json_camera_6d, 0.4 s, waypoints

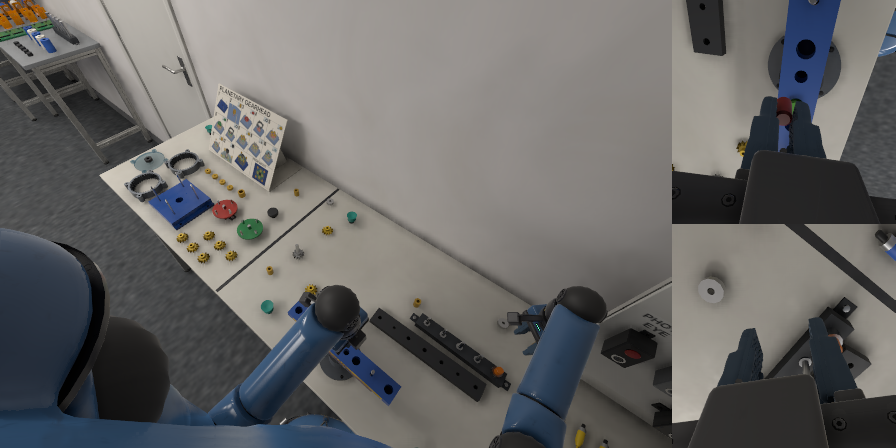R 483 298 773, 0 62 79, 8 78 -62, 40. L 29 260 697, 12 53 84, -69 65 -32, 13. Base. Camera 908, 0 -62 -78
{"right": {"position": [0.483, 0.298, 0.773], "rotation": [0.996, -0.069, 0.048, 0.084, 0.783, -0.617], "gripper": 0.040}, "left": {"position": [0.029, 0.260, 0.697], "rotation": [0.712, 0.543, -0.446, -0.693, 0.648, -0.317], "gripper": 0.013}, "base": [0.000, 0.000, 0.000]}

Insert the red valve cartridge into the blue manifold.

{"right": {"position": [0.514, 0.294, 0.783], "rotation": [0.991, 0.020, -0.133, -0.101, 0.761, -0.641], "gripper": 0.040}, "left": {"position": [0.027, 0.294, 0.735], "rotation": [0.752, 0.516, -0.411, -0.659, 0.603, -0.449], "gripper": 0.006}, "base": [0.000, 0.000, 0.000]}
